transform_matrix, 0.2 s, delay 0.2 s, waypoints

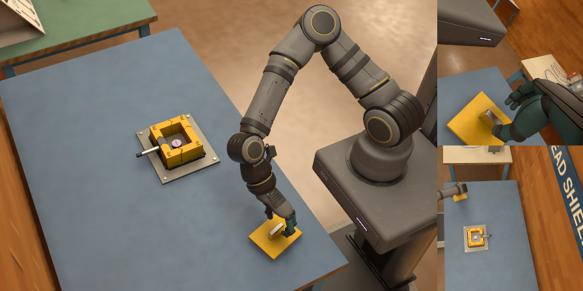R 354 30 71, 0 0 -100, -29 96 0, 37, tips 13 14 104, 17 63 106, 3 64 105. Base. Camera 745 510 1082, -28 -57 -77, -90 44 0
matrix: -0.957 -0.291 0.002 0.354 -0.291 0.957 0.000 0.030 -0.002 0.000 -1.000 0.071; gripper: 0.037; thumb: 0.013 0.014 0.104; index: 0.017 0.063 0.106; middle: 0.003 0.064 0.105
base: 0.000 0.000 0.000

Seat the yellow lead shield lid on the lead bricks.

matrix: -0.959 -0.282 0.001 0.356 -0.282 0.959 0.002 0.028 -0.001 0.002 -1.000 0.036; gripper: 0.023; thumb: 0.013 0.021 0.104; index: 0.017 0.054 0.106; middle: 0.003 0.057 0.105
